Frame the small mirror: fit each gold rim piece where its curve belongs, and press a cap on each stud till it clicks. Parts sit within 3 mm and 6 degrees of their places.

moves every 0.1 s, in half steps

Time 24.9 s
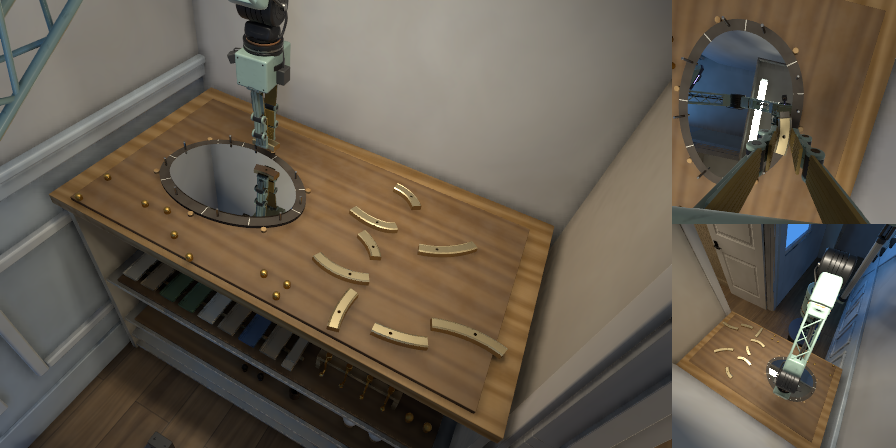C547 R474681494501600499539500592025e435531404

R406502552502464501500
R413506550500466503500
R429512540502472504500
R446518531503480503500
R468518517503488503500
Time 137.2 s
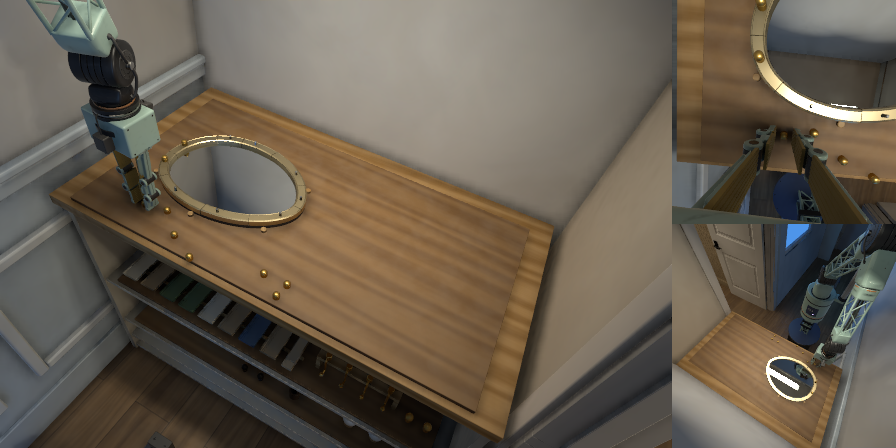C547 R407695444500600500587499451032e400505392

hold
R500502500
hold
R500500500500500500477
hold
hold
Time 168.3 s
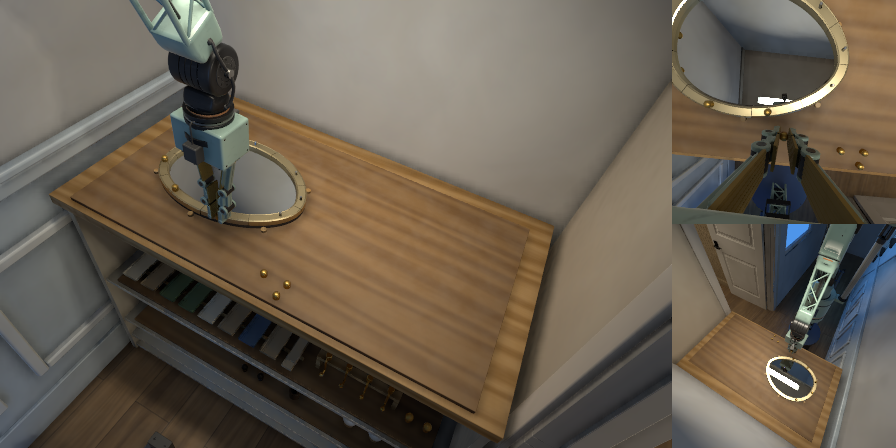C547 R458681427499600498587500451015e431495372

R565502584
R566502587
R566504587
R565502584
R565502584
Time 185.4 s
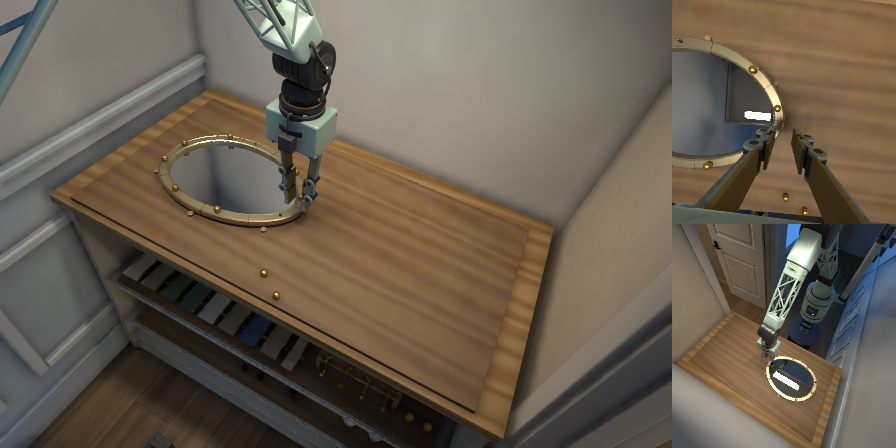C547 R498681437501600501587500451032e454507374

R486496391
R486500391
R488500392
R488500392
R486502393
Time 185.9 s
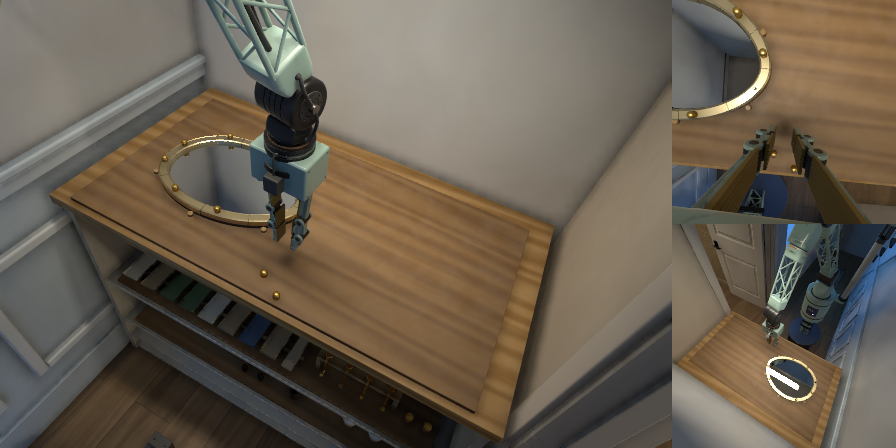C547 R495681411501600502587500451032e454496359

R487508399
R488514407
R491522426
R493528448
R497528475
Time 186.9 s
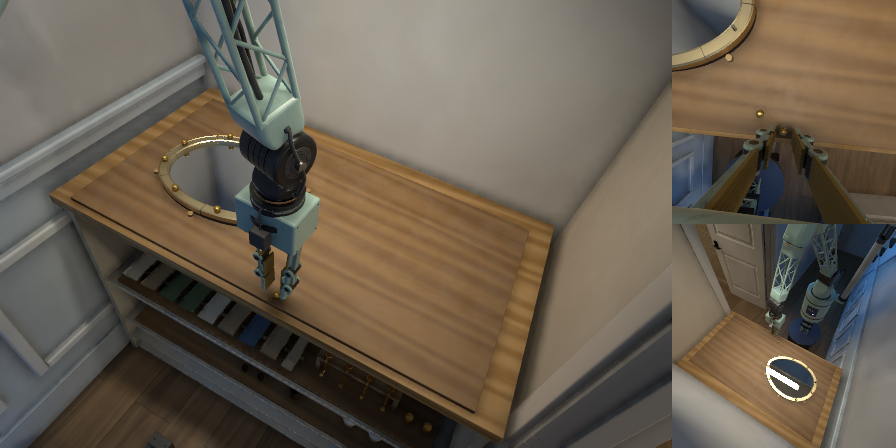C547 R491688384500600500587500451032e460495352

R500508500
R500518500
R499528502
R499532502
R500526500
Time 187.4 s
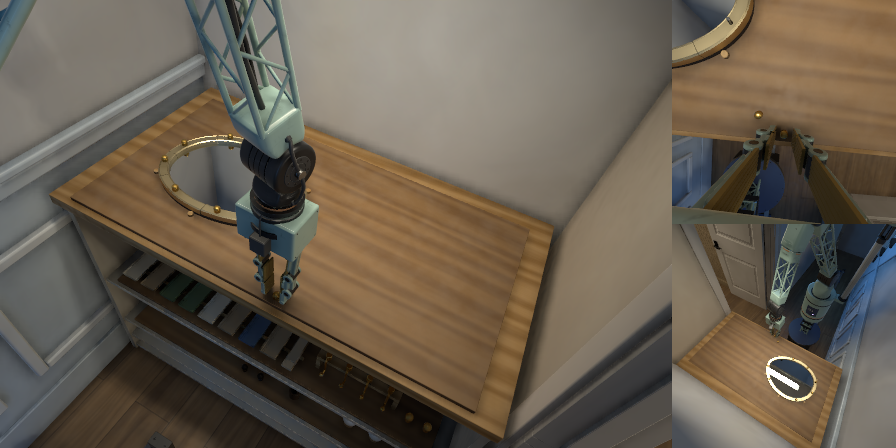C547 R491694385500600500587500451032e463498355

R500518500
hold
hold
hold
R500500500500500500477
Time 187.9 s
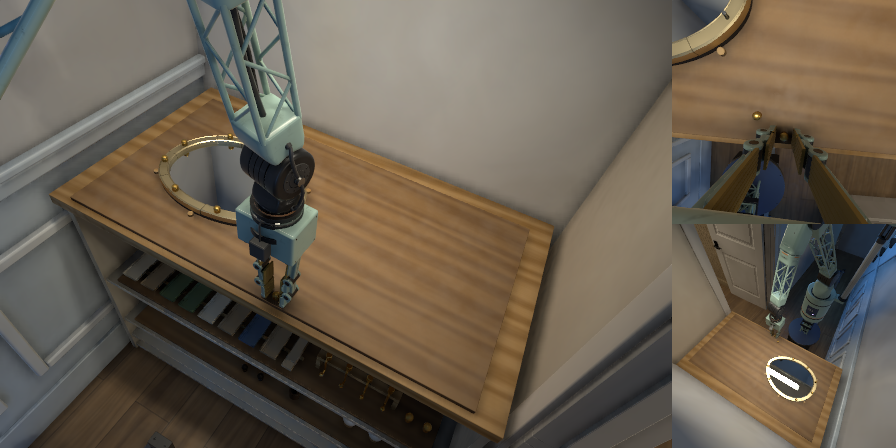C547 R491696384500600500587500451032e464500357

hold
hold
hold
hold
hold
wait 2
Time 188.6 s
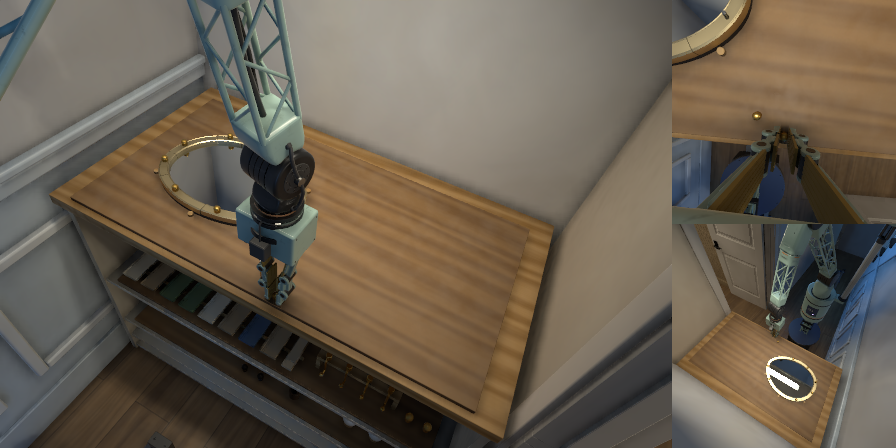C547 R491696385500600500587500451014e464500357

R500488500
R499472502
R500448510
R500438526
R497446557
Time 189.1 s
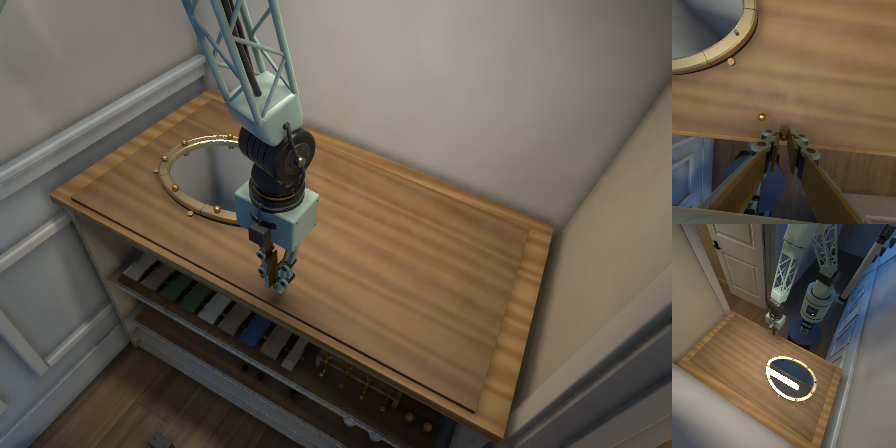C547 R491686387501600500587500451014e458494352

R496468590
R496486606
R495494607
R495500607
R495504607
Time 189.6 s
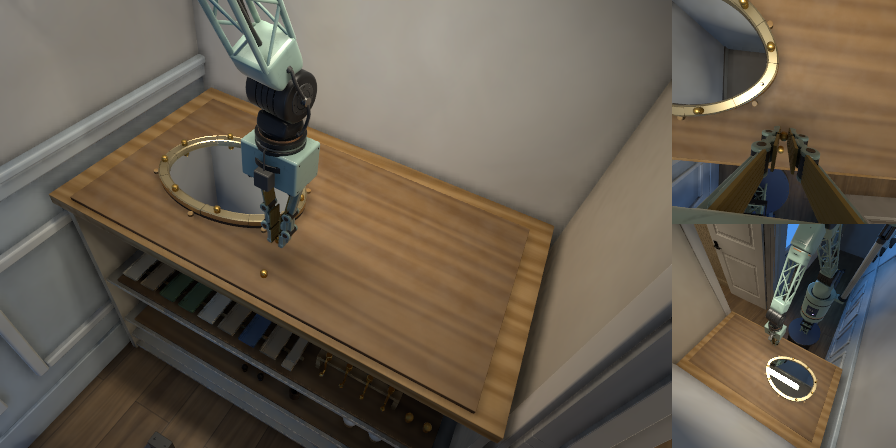C547 R490681414500600498587499451014e451498364

R495506604
R495510594
R495514576
R497520557
R499520533
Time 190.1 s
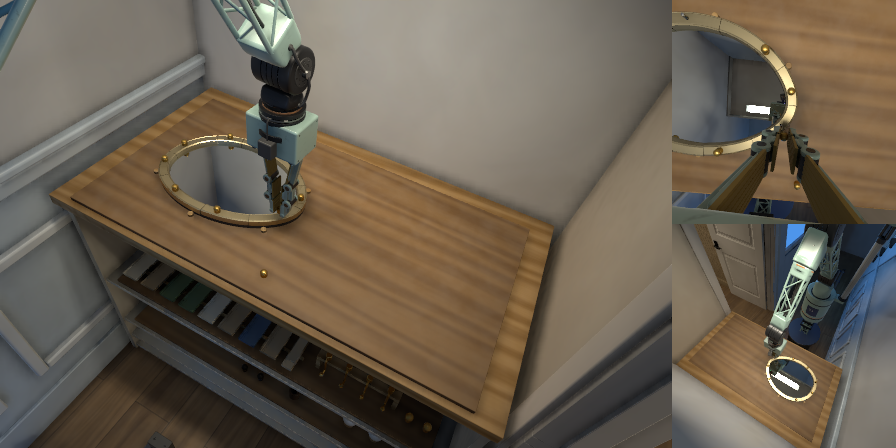C547 R489683435500600498587499451014e449507376

R500518516
hold
R500502500
hold
hold
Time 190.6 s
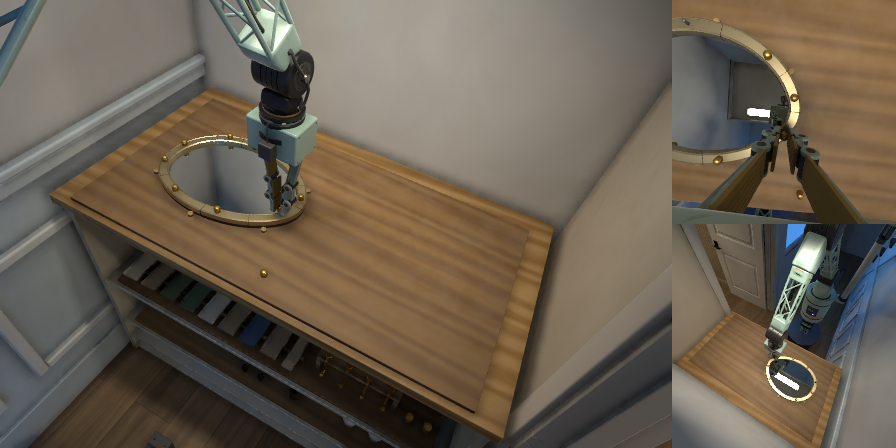C547 R489686438500600500587500451014e450508378

R500502500
R500506500
R500510500
R500510500
R500510500
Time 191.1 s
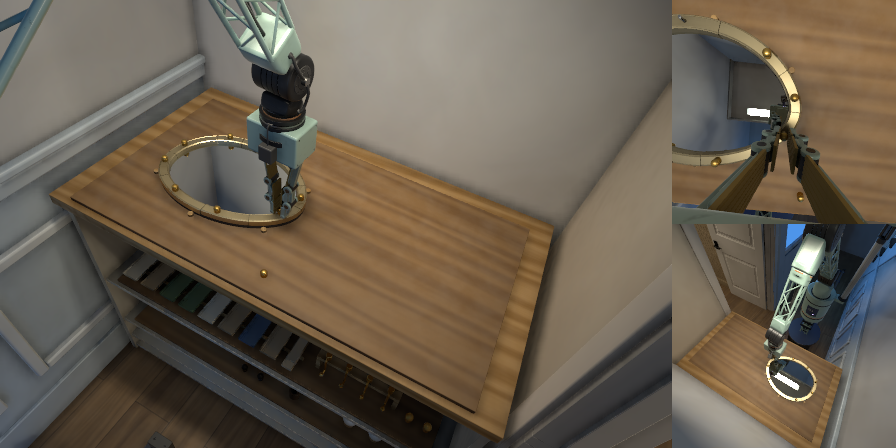C547 R489688438500600500587500451014e450509378

R500512500
R500512500
hold
R500500500
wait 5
R500500500500500500510
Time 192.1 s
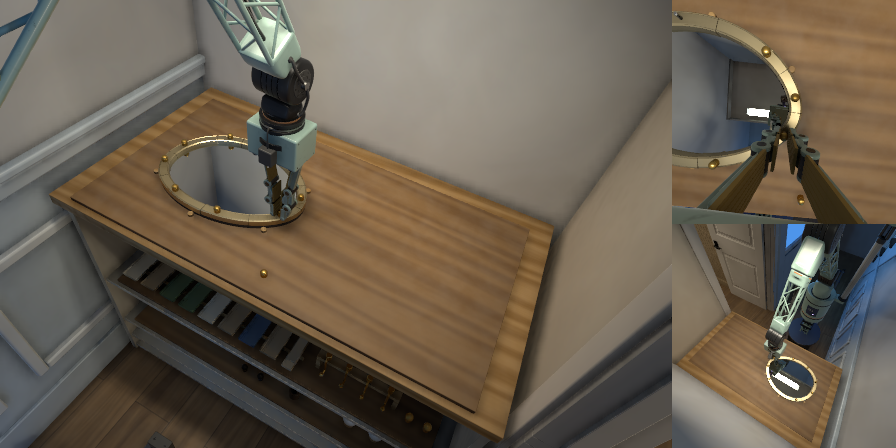C547 R489690438500600500587500451014e451510379

R500500500500500500509
hold
hold
hold
R500492500
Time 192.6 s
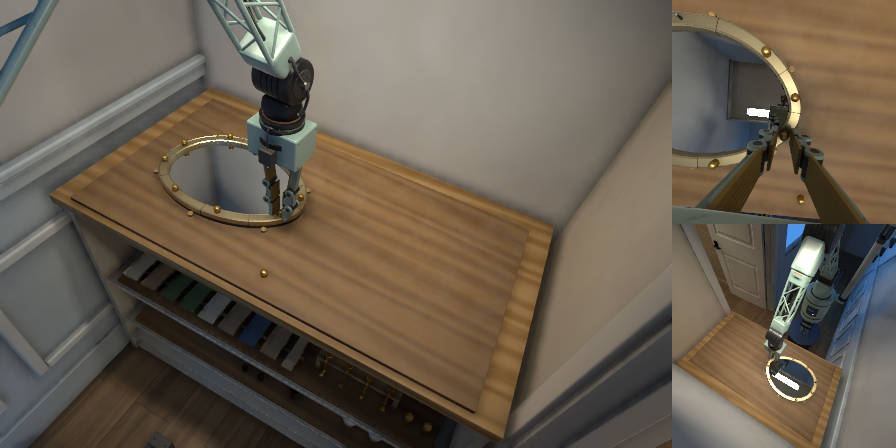C547 R489690438500600500587500451024e451510379

R500482500
R500476500
R500480500
R500486500
hold
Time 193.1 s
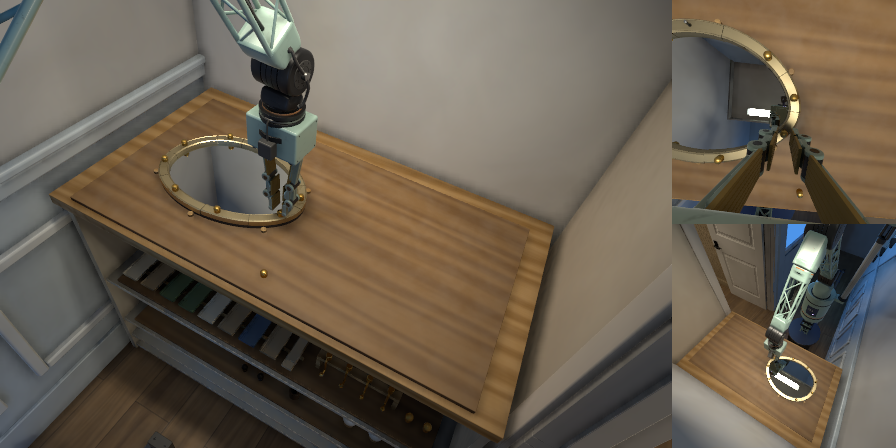C547 R489685438500600500587500451024e450507377

hold
R500500500500500500476
hold
hold
hold
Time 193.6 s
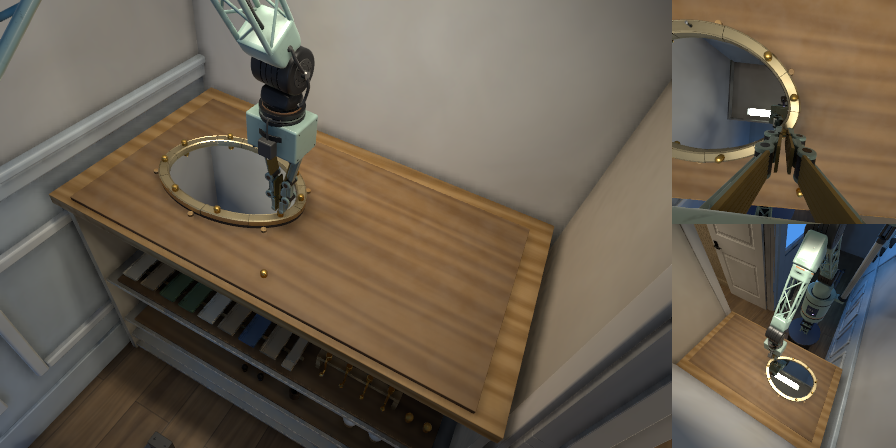C547 R489685438500600500587500451000e449507377

hold
R500506500
R500512500
R500518500
R500520500
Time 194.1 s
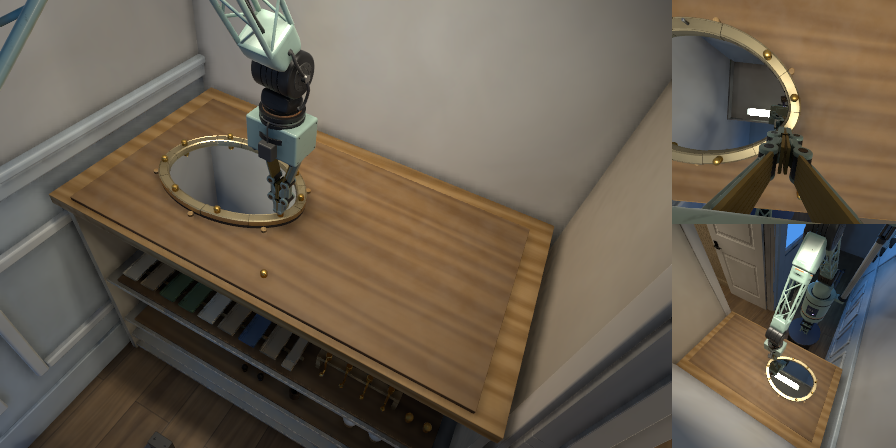C547 R489687438500600500587500451000e450508378

R500520500
R500524500
R500526500
hold
hold
R498516499500500500526
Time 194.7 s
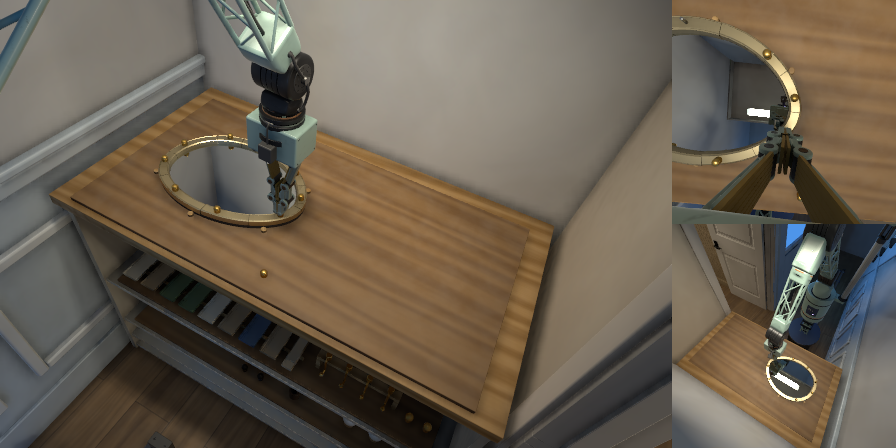C547 R489687438500600500587500451000e450509378

R499502494
R496482479
R494466459
R492464431
R489480409
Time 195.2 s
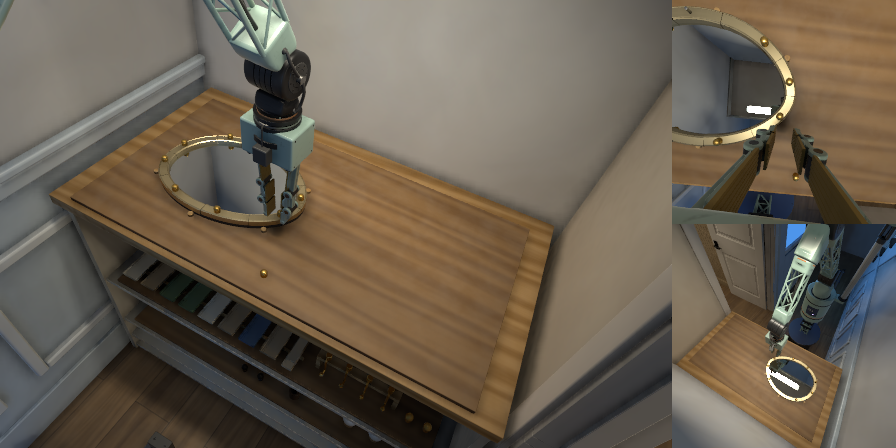C547 R487681427501600501587500451032e449502371

R487494399
R486500401
R488508405
R489514416
R492524437
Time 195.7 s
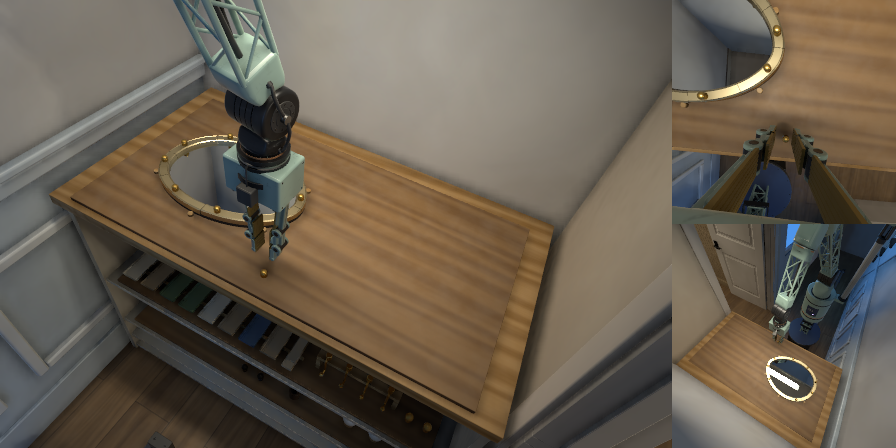C547 R484683402501600502587500451032e450493359

R494530459
R496528479
R499520494
R500510500
hold
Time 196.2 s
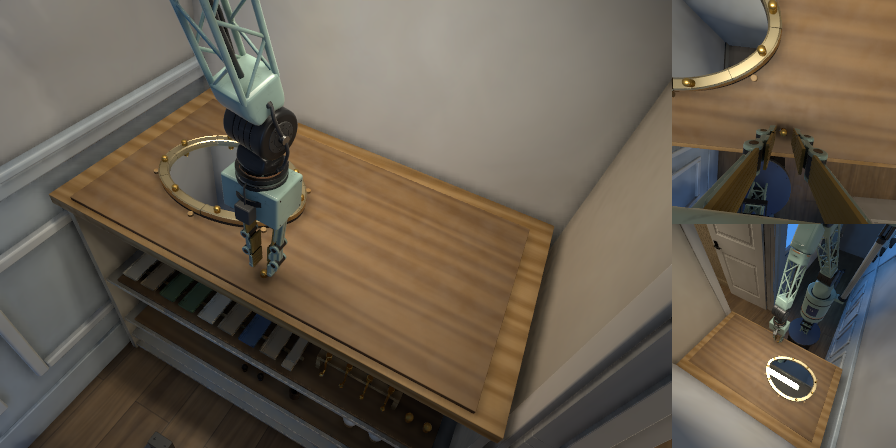C547 R484689398500600500587500451032e453496360

hold
hold
R500508500
R500518500
R499528502
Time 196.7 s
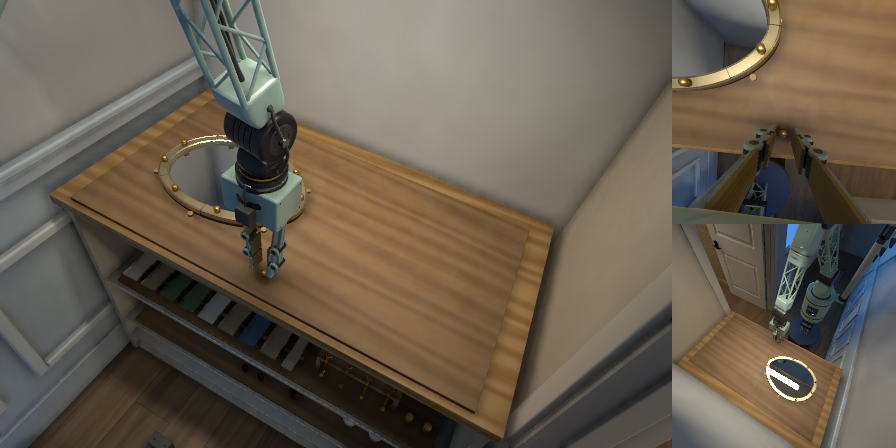C547 R484690398500600500587500451032e454497362

R497532500
R500528500
R500516500
R500506500
hold
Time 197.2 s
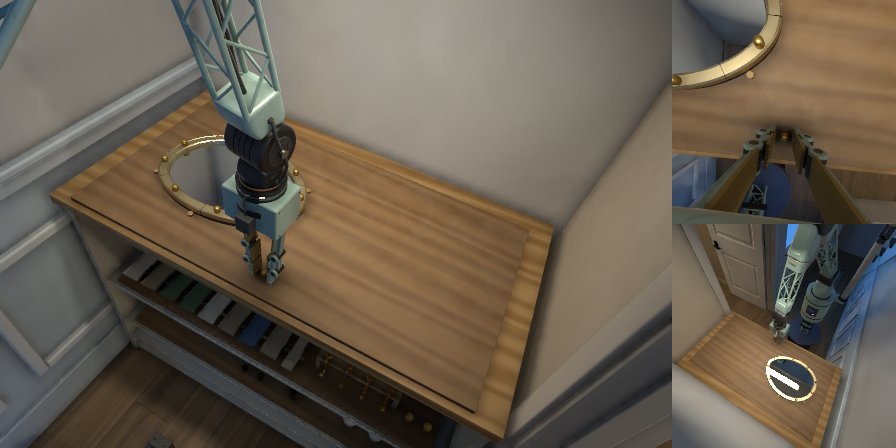C547 R483696398500600500587500451032e456501365

hold
R498500499500500500477
hold
R500500500
hold
hold
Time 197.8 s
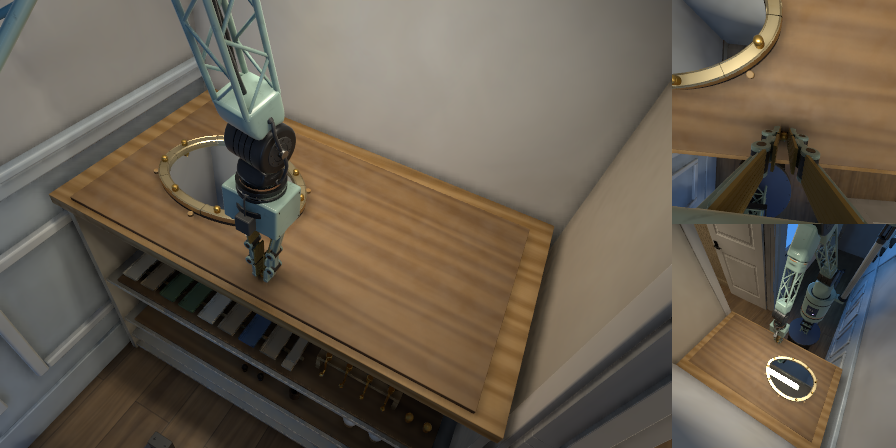C547 R483696398500600500587500451014e456501365

hold
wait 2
R500486500
R500470503
R497446513
R493434533
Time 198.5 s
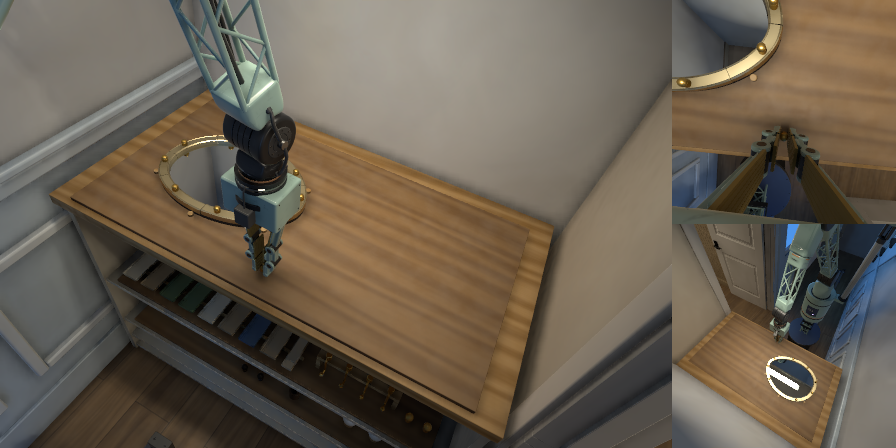C547 R483690400501600501587500451014e453497362

R488446565
R486470597
R483490613
R481498611
R480500613
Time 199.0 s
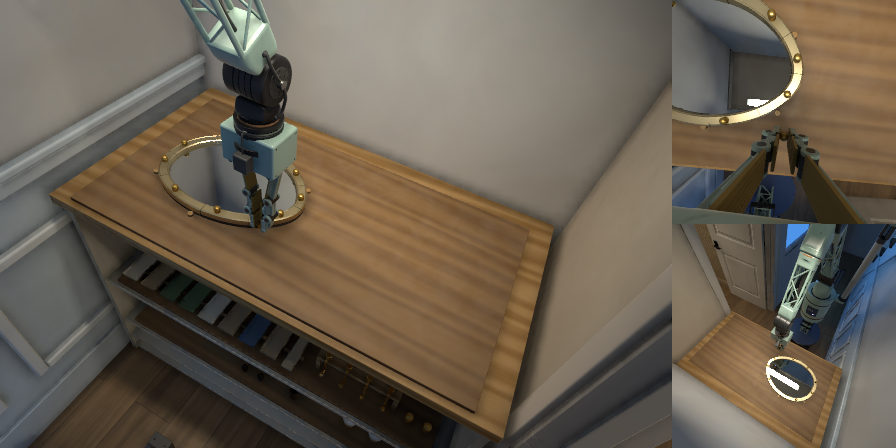C547 R479681424500600498587499451014e444498370

R480502613
R482502614
R482502614
R481502611
R481502611
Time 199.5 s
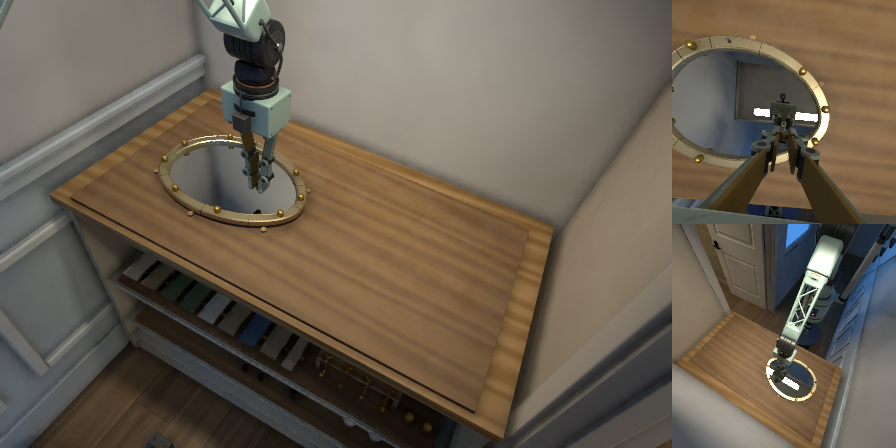C547 R474681454500600498587499451014e439509385

R482502614
R481502611
R481504611
R483504610
R482506607
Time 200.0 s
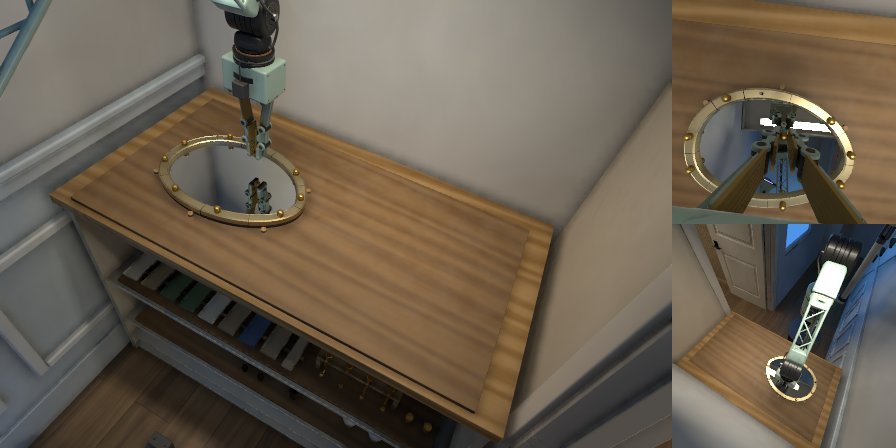C547 R469681484500600498587499451014e435524400

R485510601
R488516584
R491520562
R495520537
R498518519
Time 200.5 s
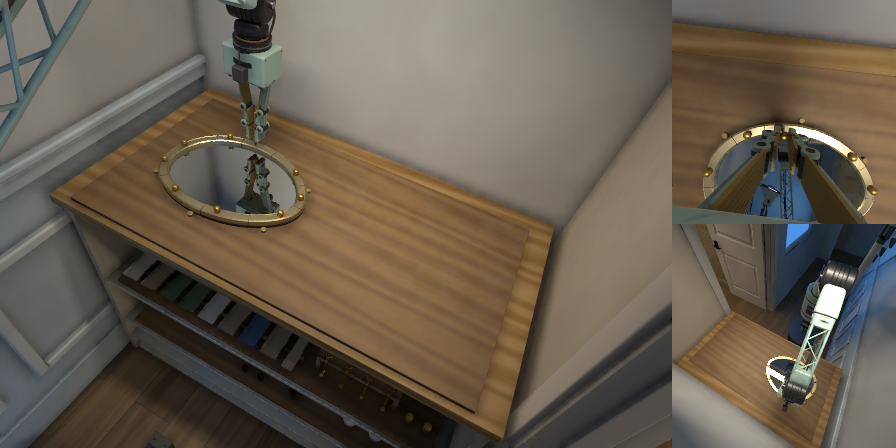C547 R466684503500600498587499451014e432538410

R499512504
hold
R500500500
hold
R500502500
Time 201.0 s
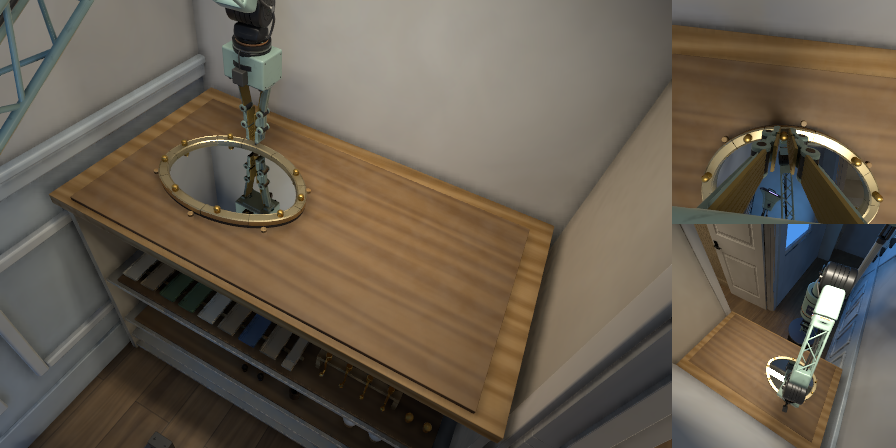C547 R466686505500600500587500451014e432538410

R502506501
R502510501
R500512500
R500510500
R500510500
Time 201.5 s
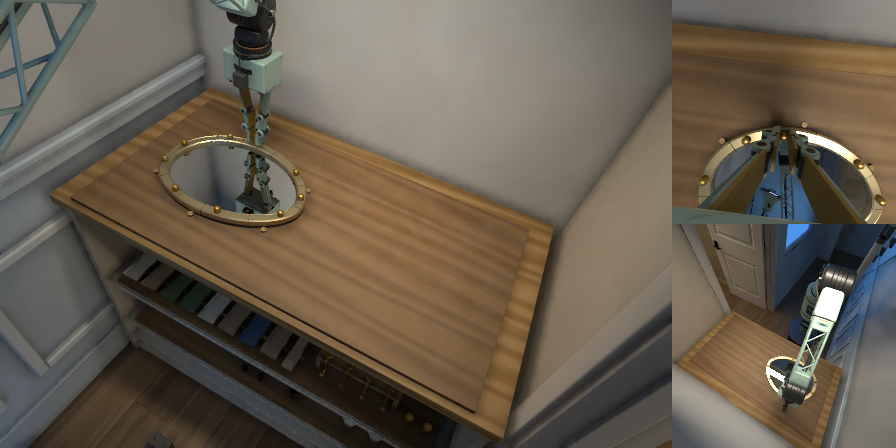C547 R466689505500600500587500451014e433540411

R500510500
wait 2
R500502500
hold
R500502500500500500510
hold
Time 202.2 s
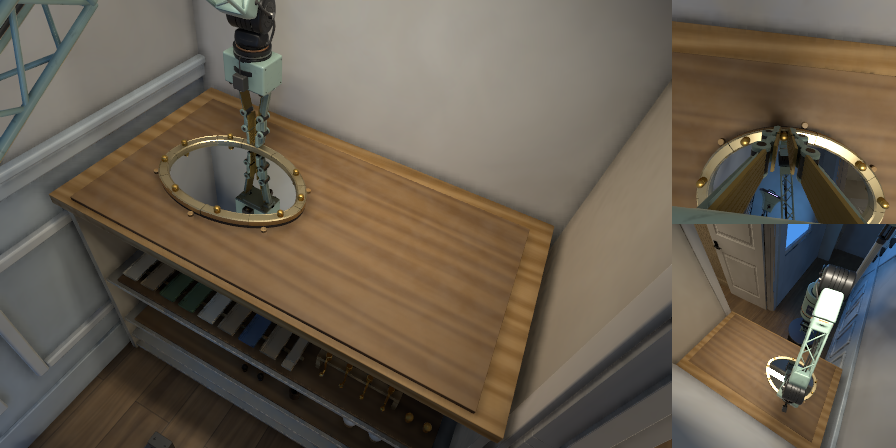C547 R466690505500600500587500451014e433540411

hold
hold
hold
R500488500
R500478500
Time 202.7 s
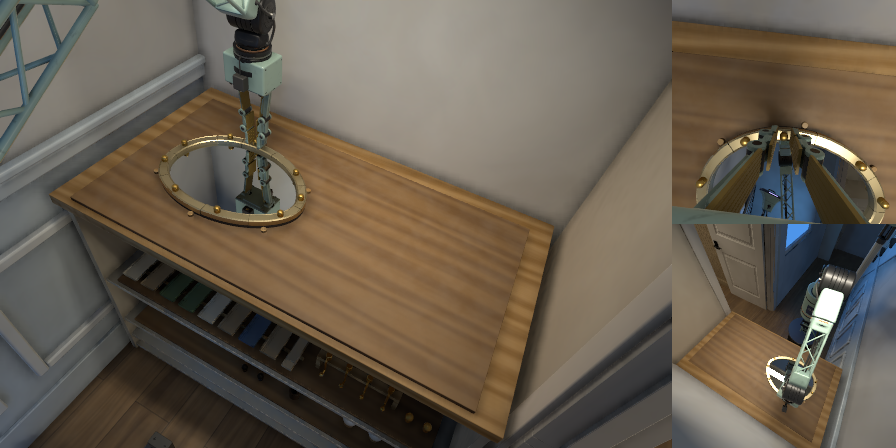C547 R466689505500600500587500451024e433540411

R500474500
R500480500
R498490499
hold
hold
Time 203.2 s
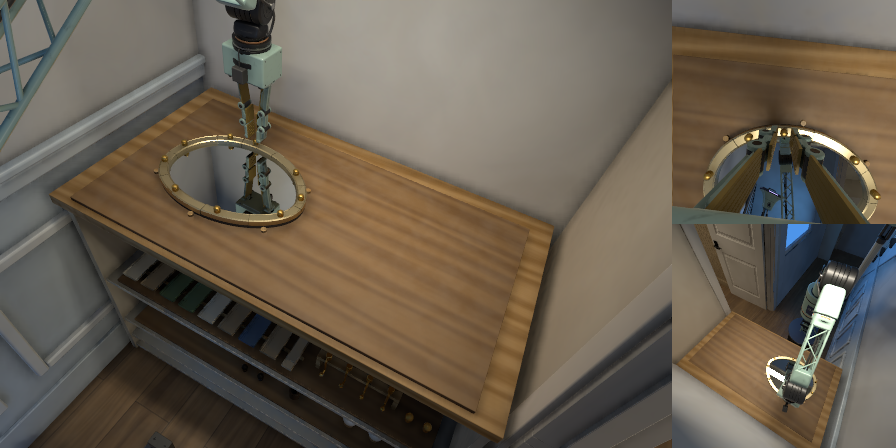C547 R466685505500600500587500451025e432538410

R500500500500500500475
hold
hold
hold
hold
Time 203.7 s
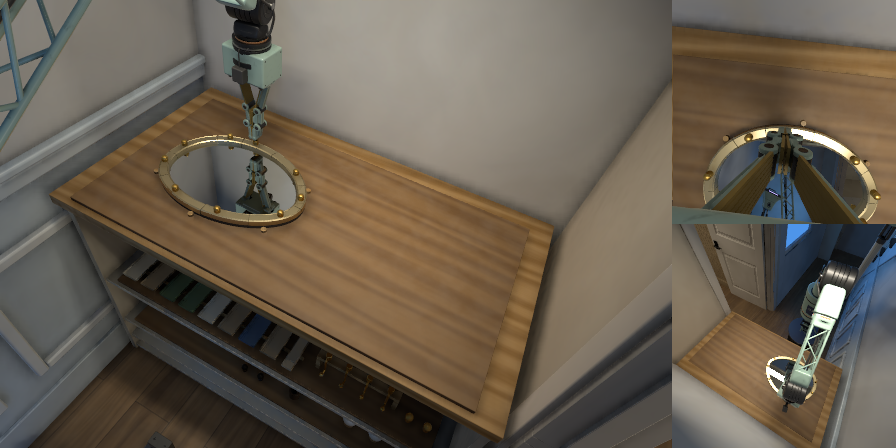C547 R466685505500600500587500451000e432538410

hold
R500504500
R500510500
R500516500
R500520500
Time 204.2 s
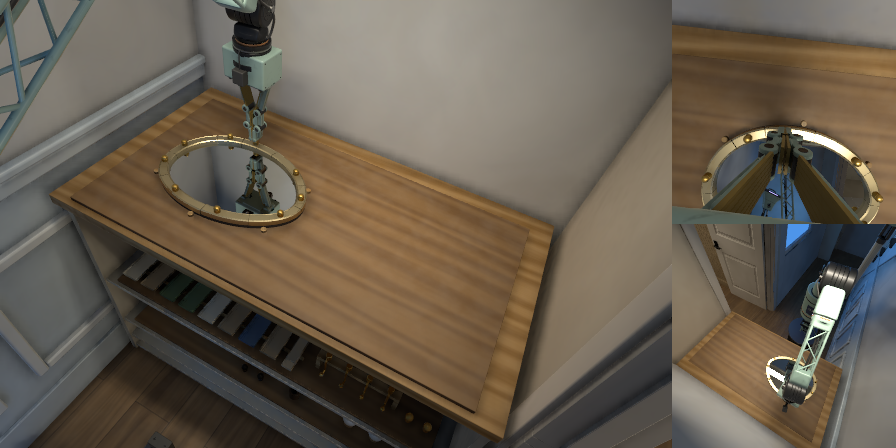C547 R466687505500600500587500451000e433539411

R500520500
R500526500
R500528500
hold
hold
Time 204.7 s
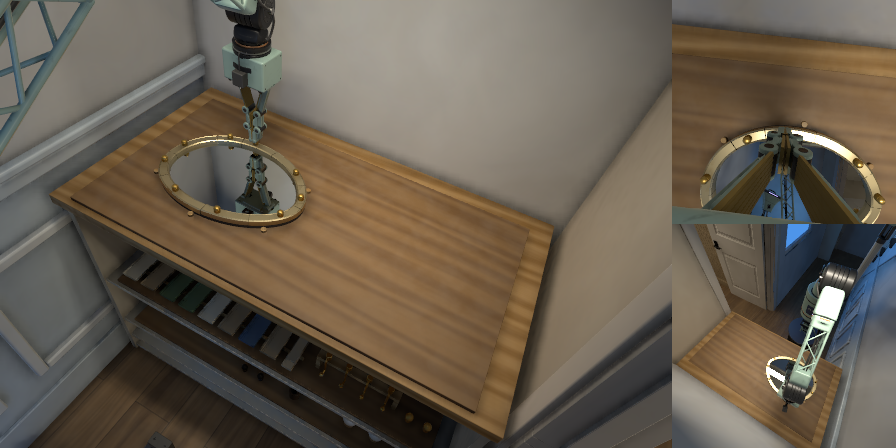C547 R466687505500600500587500451000e433539411

R501516498
R501500498500500500540
R500468497500500500540
R498432496500500500540
R494404482500500500540
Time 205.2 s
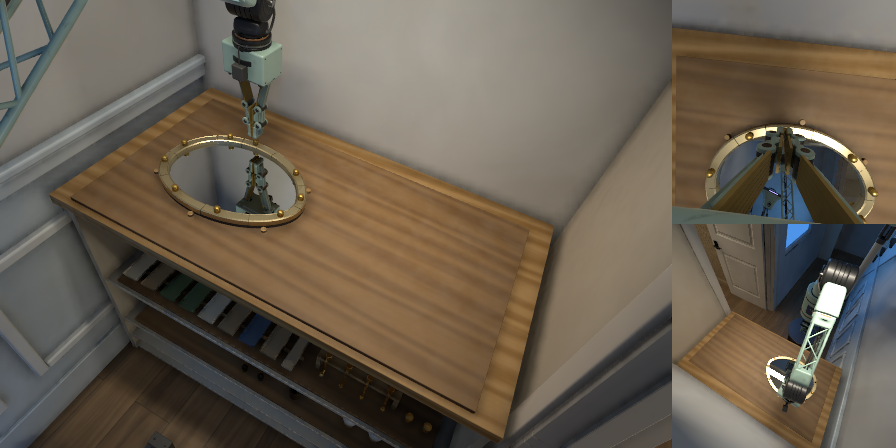C547 R466683504500600500587500451003e432535408

R488404467498500499540
R482410449497500500540
R478418441499500502540
R479428437497500500540
R478434438496500502540
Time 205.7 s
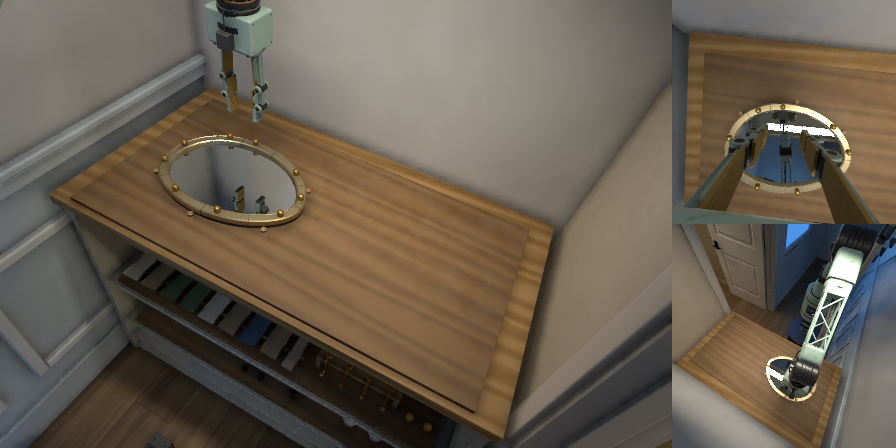C547 R462659493501600502587500451063e427513393

R481448451496500502530
R488460461
R490474474
R495484483
R498494493
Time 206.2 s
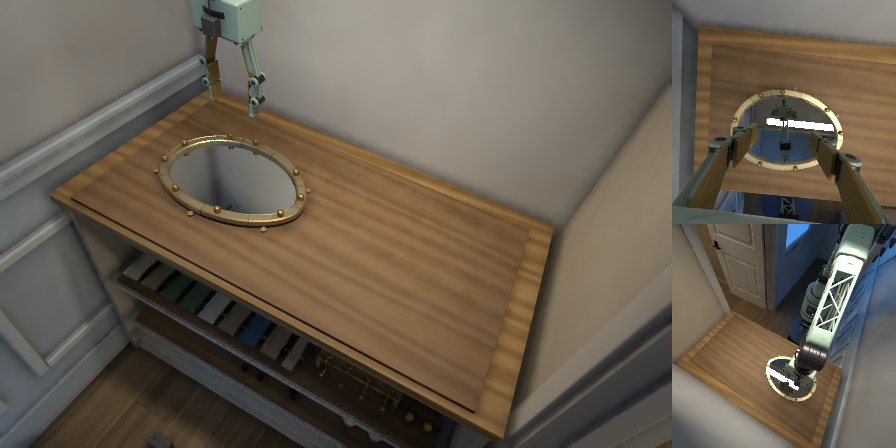C547 R458647481501600501587500451100e423502384

hold
hold
hold
hold
hold
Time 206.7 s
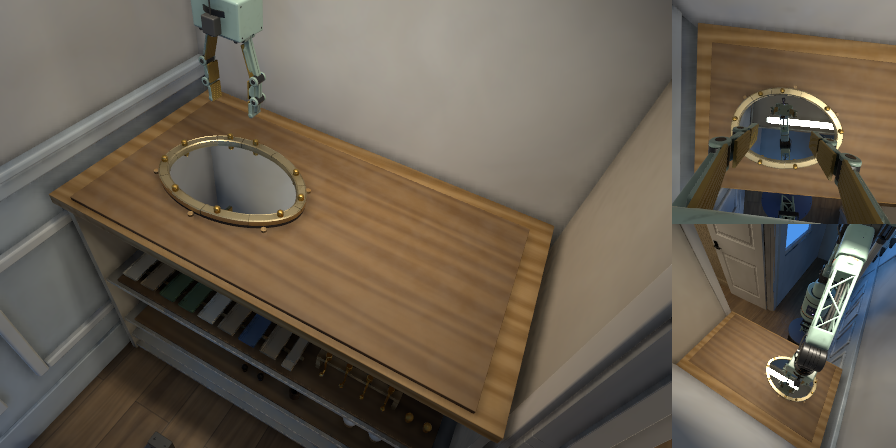C547 R458647481500600500587500451100e424503385

hold
hold
hold
hold
hold
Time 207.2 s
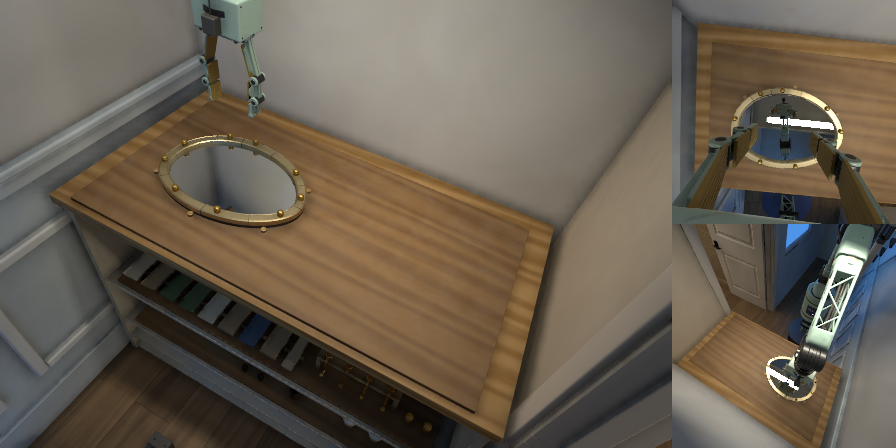C547 R458647481500600500587500451100e424503385

done
